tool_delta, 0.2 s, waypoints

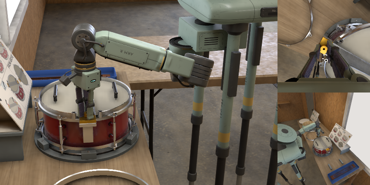R -156 651 1297, 0 100 0, -62 0 79, 19. Base. Camera 1658, 0 41 91, 100 -1 0

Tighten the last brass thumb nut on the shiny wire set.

R500501498500500599494 B500499500
